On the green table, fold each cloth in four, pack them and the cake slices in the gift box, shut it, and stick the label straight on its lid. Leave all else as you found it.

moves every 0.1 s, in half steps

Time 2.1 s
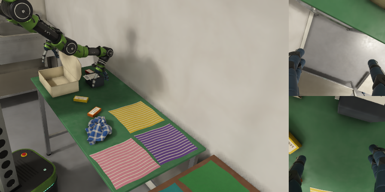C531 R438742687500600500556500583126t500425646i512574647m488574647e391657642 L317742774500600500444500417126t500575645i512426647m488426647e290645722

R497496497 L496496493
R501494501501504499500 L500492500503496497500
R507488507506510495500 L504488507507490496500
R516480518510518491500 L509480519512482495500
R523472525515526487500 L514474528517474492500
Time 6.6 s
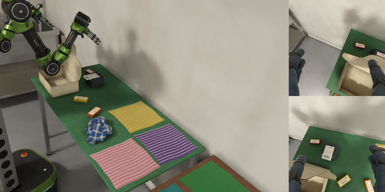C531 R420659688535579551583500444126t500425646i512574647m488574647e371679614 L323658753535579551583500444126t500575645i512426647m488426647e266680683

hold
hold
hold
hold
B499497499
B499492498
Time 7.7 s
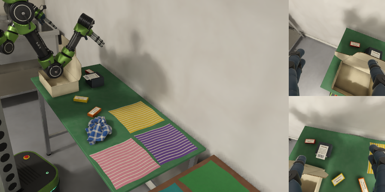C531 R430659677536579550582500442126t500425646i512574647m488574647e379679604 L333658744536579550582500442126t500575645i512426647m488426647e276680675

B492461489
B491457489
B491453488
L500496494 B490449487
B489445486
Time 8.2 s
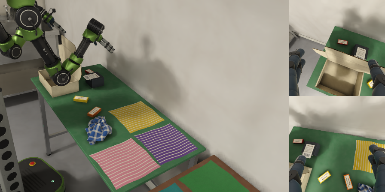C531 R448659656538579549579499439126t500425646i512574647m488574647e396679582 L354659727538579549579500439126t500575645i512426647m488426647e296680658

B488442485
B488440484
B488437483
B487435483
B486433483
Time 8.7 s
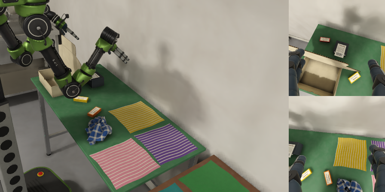C531 R476659618541579546575500434126t500425646i512574647m488574647e418679551 L388658696541579546575500434126t500575645i512426647m488426647e323680633

B486432482
B486431482
B486431482
B486431482
R497498500 B486432482
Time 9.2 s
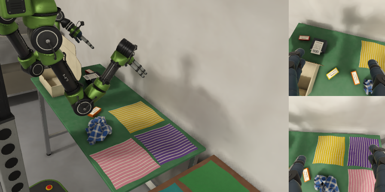C531 R503659577544579543571500429126t500425646i512574647m488574647e440679514 L420658660544579544570500429126t500575645i512426647m488426647e351680603

B486433482
B487434482
B487436483
B488438484
B488440485
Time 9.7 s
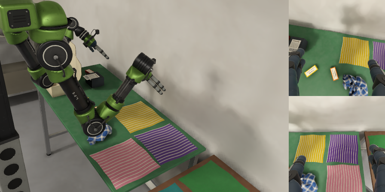C531 R526659537547579540566500425126t500425646i512574647m488574647e459679478 L448658625547579541566500424126t500575645i512426647m488426647e375680573

B489443485
B489447486
B490451487
B491455488
B492459489
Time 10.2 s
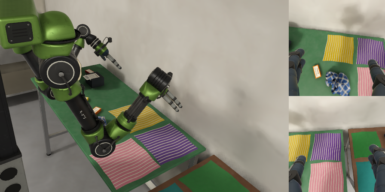C531 R542659504549579538562500421126t500425646i512574647m488574647e472679449 L469658596549579538562500421126t500575645i512426647m488426647e394680548

B493463491
B494468492
B495473493
B496478494
B497484496
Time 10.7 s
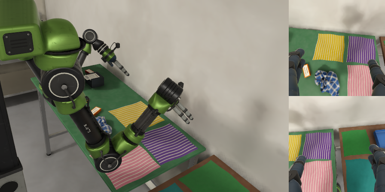C531 R551659484550579537559500420126t500425646i512574647m488574647e480679432 L481658579550579537559500419126t500575645i512426647m488426647e404680532

B498489497
hold
hold
hold
hold
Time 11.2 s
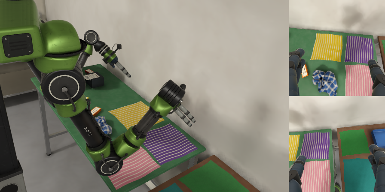C531 R552659482550579536559500419126t500425646i512574647m488574647e481679429 L482658576550579536559500419126t500575645i512426647m488426647e405680530

hold
hold
R499502496t500501500i500499500m500499500 L500500494t500499500i500501500m500501500
R497516503499500501500t500509500i500491500m500491500 L503516494499500501500t500491500i500509500m500509500
R494534511497500506500t500512500i500488500m500488500 L508534490497500506500t500488500i500512500m500512500
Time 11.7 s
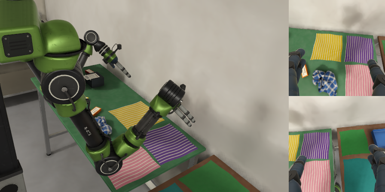C531 R552659481550579536559500419126t500426646i512573647m488573647e480680428 L483659576550579536559500419126t500574646i512427647m488427647e405680529

R489560518494500508500t500511500i500489500m500489500 L513562485494500508500t500489500i500511500m500511500
R486580523491500511500t500511499i500490499m500490499 L519582480491500511500t500489500i500511500m500511500
R485596528491500514500t500511500i500489500m500489500 L524596476490500512500t500489500i500511500m500511500
R485598528491500514500t500511500i500489500m500489500 L525598474491500514500t500489500i500511500m500511500
R485600528491500514500t500512500i500488500m500488500 L524600473491500514500t500489500i500511500m500511500
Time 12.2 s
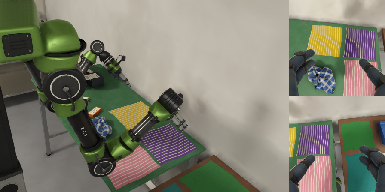C531 R550676487543585531559500419090t500446646i512553647m488553647e473682428 L487676572543585531559500419090t500554646i512447647m488447647e402682524

R485600528491500514500t500511500i500489500m500489500 L524600473491498514500t500489500i500511500m500511500
R484600530489498515500t500511500i500489500m500489500 L524602473489498515500t500489500i500511500m500511500
R483600529489498515500t500511500i500488500m500488500 L524600473489500515500t500489500i500511500m500511500
R483600529489500515500t500512500i500488500m500488500 L525600471489500515500t500489500i500512500m500512500
R482600527489500515500t500508500i500493500m500493500 L525600471489500515500t500488500i500512500m500512500
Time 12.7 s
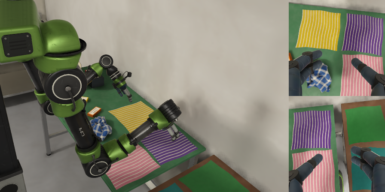C531 R547698493533591525559500420056t500463646i512536647m488536647e469683428 L493698566533591525559500420057t500538646i512463647m488463647e401683520

R482600527488500516500t500508498i500494499m500494499 L524600470487500515500t500496499i500503499m500503499
R482598527488500516500t500503500i500497500m500497500 L524600470487500515500t500486497i500511498m500511498
R482598527488500516500t500508498i500494499m500494499 L523600468488500516500t500496499i500503499m500503499
R480598529488500516500t500517495i500486497m500486497 L523598468488500516500t500488497i500510498m500510498
R480600529488500516500t500503500i500497500m500497500 L523598468488500516500t500503501i500499501m500499501
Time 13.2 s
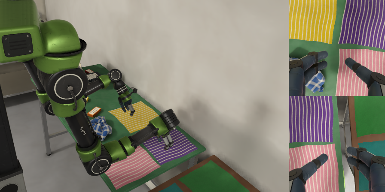C531 R543720499522596516559500419033t500476644i512526646m488526646e469683431 L498720560521596516559500420034t500525644i512474645m488474645e404683520

R480598529488500516500t500495502i500502501m500502501 L523598468488500516500
R479598527488500516500 L523598468488500516500t500506502
R479598527488500516500 L523598466488500516500
R477598529486500518500 L521598464486500518500
R477594529486500518500 L521596464486500518500
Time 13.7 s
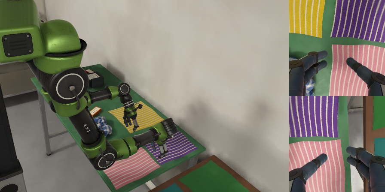C531 R539741505509599506559500419040t500471645i512528647m488528647e474680436 L503741553509599507559501420039t500529645i512473647m488473647e411680522

R482580525488500516500 L517580471487500515500
R485562519491500514500 L514562477490500512500
R491536511 L506536486
R493516504 L500516492
hold
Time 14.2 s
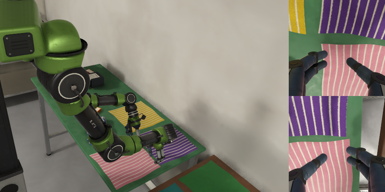C531 R536754509500600500559500419040t500471646i512528647m488528647e480677443 L506754549500600501559500420039t500529645i512473647m488473647e420677525

hold
hold
hold
hold
hold
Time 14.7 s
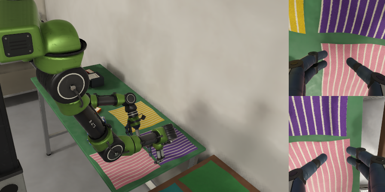C531 R536754509500600500559500419040t500471646i512528647m488528647e480677443 L506754548500600500559500420039t500529645i512473647m488473647e420677525

R500500503 L501500501
hold
hold
R499498499
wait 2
R499502499 L499500499
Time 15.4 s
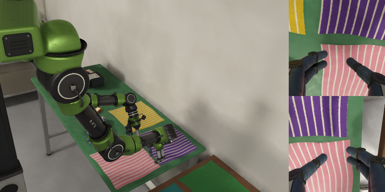C531 R536754509500600500559500419040t500471646i512528647m488528647e481676443 L506754549500600500559500420039t500529645i512473647m488473647e420676525

R497506500 L499504499
R497510500 L499510499
R497512500 L497512500
R499512499 L496514498499500501500
R499512499 L497512500
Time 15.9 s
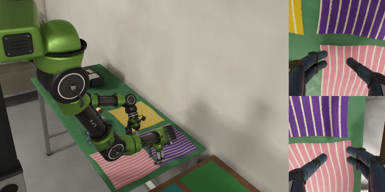C531 R536756509500600500559500419040t500471646i512528647m488528647e481676443 L506756549500600500559500420039t500529645i512473647m488473647e421676525

R499512499 L499512499
R497512500500498500500 L499512499
R497514500 L499512499
R497512500 L496514498
R497514500 L496514498
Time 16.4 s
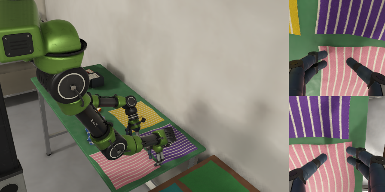C531 R536759509500600500560500420040t500471646i512528647m488528647e482675444 L506759548500600500559500420039t500529645i512473647m488473647e422675526

R499512499 L496514498
R497512497 L499514499
R497510497 L499510499
R497506500 L499506499
R497502500
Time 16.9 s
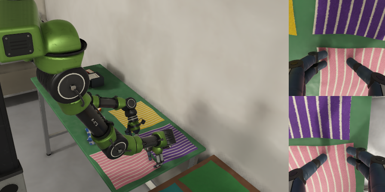C531 R536762509500600500560500420040t500471646i512528647m488528647e483675445 L506762548499600500559500420039t500529645i512473647m488473647e423675527

R497500500
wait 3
R499500499 L497502500
R499502499 L497504500
R499504499 L497506500
R499504499 L499506499
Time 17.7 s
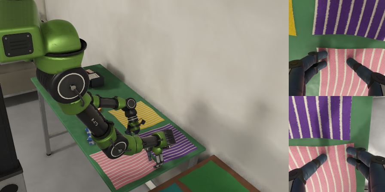C531 R536763509500600500560500420040t500471646i512528646m488528646e483675445 L506763548500600500559500420039t500529645i512473646m488473647e424674527

Li500499500m500499500
hold
L497504500t500501500
hold
R497504500
Ri500501501m500501501
Li500499501
Ri500502501m500502501 Lm500499501
Lt500501501
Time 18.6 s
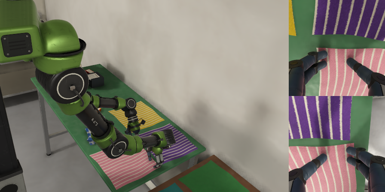C531 R536763509500600500560499420040t500471646i512528647m488528647e484674446 L506763549500600500560500420039t500529645i512473646m488473647e424674527

Li500498501
Rm500501500
Rt500503500i500498500m500498500 Lt500498500i500502500m500502500
Rt500505500i500495500m500495500 Lt500495500i500505500m500505500
Rt500505500
Rt500505500i500495500m500495500 Lt500494500i500505500m500505500
R497504497t500505500i500495500m500495500 Lt500494500i500505500m500505500
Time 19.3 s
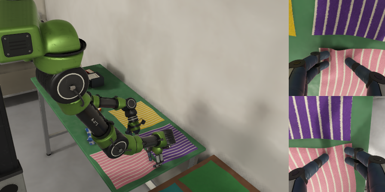C531 R536763510500600500560500420031t500475646i512523646m488523646e484674446 L506763548500600500559500420030t500525646i512478647m488478647e424674527

Rt500506500i500495500m500495500 Lt500494500i500505500m500505500
Ri500495500m500495500 Lt500499500i500505500m500505500
Rt500507499i500495500m500495500 Li500505500m500505500
Rt500507499i500495500m500495500 Lt500500499i500505500m500505500
Rt500502499i500495500m500495500 Li500505500m500505500
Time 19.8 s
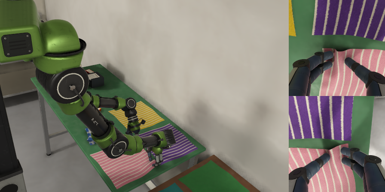C531 R536763510500600501560501420022t500477646i512516646m488516646e484674446 L506763549500600499560499420023t500525646i512485647m488485647e424674527

Ri500495500m500495500 Li500505500m500505500
Ri500495500m500495500 Lt500499500i500505500m500505500
Ri500495500m500496500 Li500505500m500505500
Rt500501499i500496500m500496500 L496506498i500505500m500505500
Ri500496500m500496500 Li500505500m500505500
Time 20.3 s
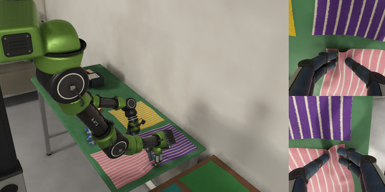C531 R536763510500600500560500420017t500476646i512509646m488510646e484674445 L506763549500600500560500420017t500525646i512491646m488491646e424674527

Ri500496500m500496500 Li500505500m500505500
Rt500501500i500496500m500496500 Li500505500m500505500
R497504497t500500501i500496500m500496500 L496504498i500505500m500505500
Ri500496500m500496500 Li500504500m500504500
R497506497i500496501m500496501 Lt500490497i500505497m500505497
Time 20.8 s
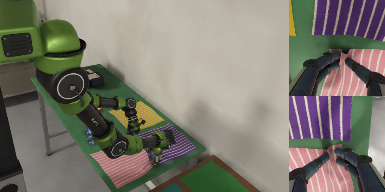C531 R536763509500600500560500420012t500475646i512503646m488504646e484674445 L506763548500600500560499420010t500525646i512499646m488498646e424674527

Rm500496501 L496506498t500478492i500513493m500513493
R497504497t500510497i500495497m500495497 Lt500469486i500519488m500519488
Rt500523491i500487492m500487492 Lt500476488
Rt500532485i500480488m500481488 Li500516491m500515491
Ri500484491 L496504501
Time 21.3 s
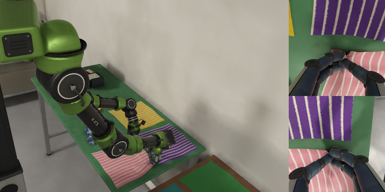C531 R536763510500600500560501420000t500483643i512494643m488495642e484674446 L506763548500600500560500420000t500516643i512504643m488505643e424674527

Rt500524488m500487492
R497502494i500487492
R499504496
hold
L494506500
R500506494
hold
R500504494
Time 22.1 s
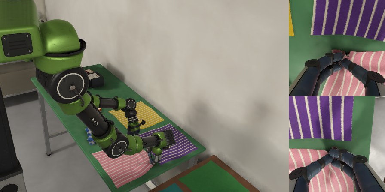C531 R536763510500600501560501420000t500483643i512494643m488495642e484674446 L506763548500600500559499420000t500516643i512504643m488505643e424674527

hold
hold
hold
R499506496
hold
hold
R500504494
hold
hold
hold
R500506494
hold
hold
hold
R499504496
hold
hold
hold
R500506494
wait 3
R496496493500500497500 L493494498501500499500
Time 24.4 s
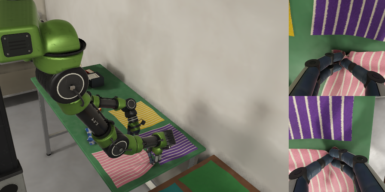C531 R536763510500600501560501420000t500483643i512494643m488495642e484674446 L506763548500600500559499420000t500516643i512504643m488505643e424674527

R493484490502502496500 L489484497503500497500
R486466488503502492500 L483466491507500493500
R481450485506502489500 L478450488510500491500
R474444480506500486500 L473442482510500488500
R470442476508500485500 L468442477510500488500
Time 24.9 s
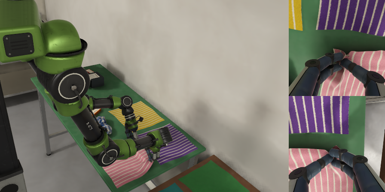C531 R534757508505600504560500420000t500483643i512494643m488495642e475679439 L504757546506600504560500420000t500516643i512504644m488505643e414679522

R469446475508500485500 L467446476510500488500
R466448474509500486500 L464448476510498488500
R463452471509500486500 L463452474510500488500
R459456470509500486500 L457456471510500488500
R456460467509500486500 L453460467510500488500
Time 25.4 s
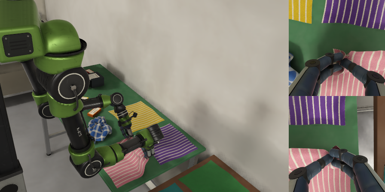C531 R526745503516598511560499420000t500484643i512494643m488495642e462684428 L496745541516598512560500420000t500516643i512504644m488505643e399684514

R452464465509500486500 L451466464510500488500
R449470462509500486500 L449470462510500488500
R446474462509500486500 L449474462510500488500
R446480462509500486500 L449478462509500486500
R446484462510500488500 L448484461509500486500
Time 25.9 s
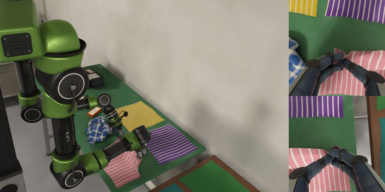C531 R516739495526595518560499420000t500484643i512494643m488495642e447686416 L486739533525595519560500420000t500516643i512504644m488505643e383686507

R445492461510500488500 L445492461511500485500
R447498459509500486500 L445498461512500486500
R445504458509500486500 L445504461510500488500
R447508459509500486500 L447508459510500488500
R448512461511500485500 L446514462509500486500
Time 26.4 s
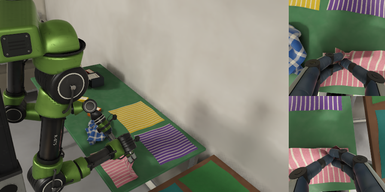C531 R506739488534591524560499420000t500484643i512494643m488495642e432683404 L477739525533591525560501420000t500516643i512504644m488505643e365684501

R446516462511500485500 L446518462511500485500
R448522464511500485500 L449522462511500485500
R451528464512500486500 L451526464511500485500
R455536465511500485500 L455534468511500485500
R458542468511500485500 L457542471511500485500
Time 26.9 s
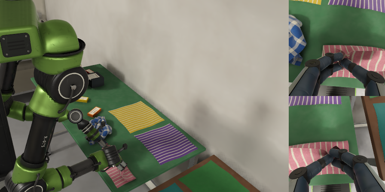C531 R495744481543585531559500420000t500484643i512494642m488495642e421678391 L467744518542585532560500420000t500516643i512504644m488505643e349679502

R463546471511500485500 L462546473511500485500
R467550473511500485500 L464550476512502486500
R470554476512500486500 L468552477512502486500
R473554479510500488500 L471554480509500486500
R478548482509500489500 L478548485508500488500
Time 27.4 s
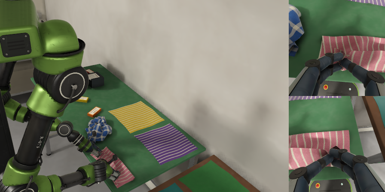C531 R488756475552576539560500420000t500484643i512494642m488495642e416674385 L459755512552576539560501420000t500516643i512504643m488505643e342676508

R486538488506502489500 L485538489508500490500
R493524493 L492524494
hold
hold
hold
hold
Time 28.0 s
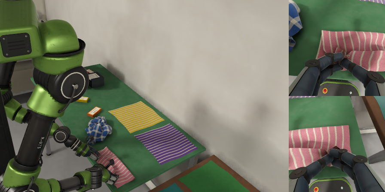C531 R487759474555573540559499419000t500484643i512494642m488495642e417673383 L458759511554573541560501420000t500516643i512504643m488505643e342676512

R504490502498498504500 L504490504497500503500
R510478505495498510500 L509478510493500507500
R519462512491498514500 L520464516490500512500
R527454518488500516500 L529454523487500515500
R537448523486500518500 L537448529487500515500
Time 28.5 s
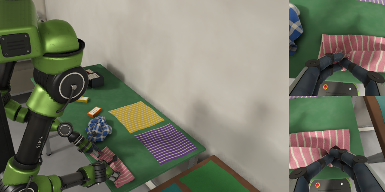C531 R489755476550578537560500420000t500484643i512494642m488495642e416674386 L460755514550578537560500420000t500516643i512504643m488505643e343677507

R540450526486500518500 L540448532488500516500
R545452529488500516500 L544452533488500516500
R545456532489500515500 L545456535489500515500
R551460535489500515500 L548462538489500515500
R552468536488500514500 L549468539489500515500
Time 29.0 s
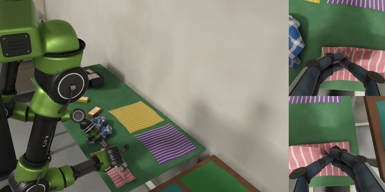C531 R498745482540587531560501420000t500484643i512494643m488495642e423679395 L469745520541586530560499420000t500516643i512504644m488505643e353681500

R555474539487502515500 L553472541489500515500
R556480541487502515500 L555478542488500516500
R558484542488500516500 L556484544488500516500
R558488542488500516500 L556488544489500518500
R556494541488500516500 L556494544489500518500
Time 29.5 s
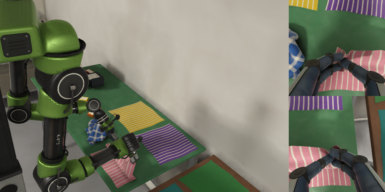C531 R509741491530593522560500420000t500485643i512494643m488495642e437685408 L481741529530593522560499420000t500516643i512504644m488505643e372685503

R556502541486500518500 L555502542489500518500
R555514539486500518500 L552512542488500516500
R554522538488500516500 L549522539488500516500
R549530536488500516500 L548530538488500516500
R547536536488500516500 L547534536488500516500
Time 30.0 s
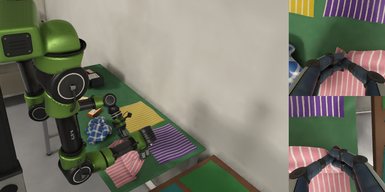C531 R521744499518598513560500420000t500485643i512494643m488495642e455685423 L492744537518597513559500420000t500516643i512504644m488505643e392685510

R545540535489500515500 L545538535489500515500
R544542533490500512500 L544542533489500515500
R541544530490500512500 L542546532491500514500
R540548529490500512500t500522489 L541548530490500512500
R538550527491500514500 L537550529491500511500
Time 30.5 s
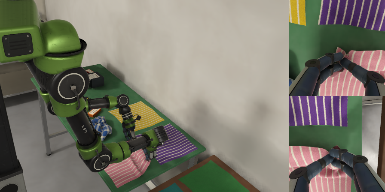C531 R530753506507600505560500420000t500485643i512494643m488495642e470681435 L502754544507600505559500420000t500516643i512504644m488505643e410681519

R537552526492500512500 L534550526491500511500
R529544520492500510500m500486492 L526544520492500510500
R519536515495500507500 L519534515495500507500
R510522508 L507520507498500504500
R503510503499500501500
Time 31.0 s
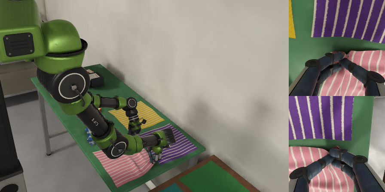C531 R536762510500600500560500420000t500485642i512494643m488495642e484674446 L508762549501600500559499420000t500516643i512504644m488505643e424674527

R499502499
L496502498
Ri500486491 L496502498500500500500
L499502499
hold
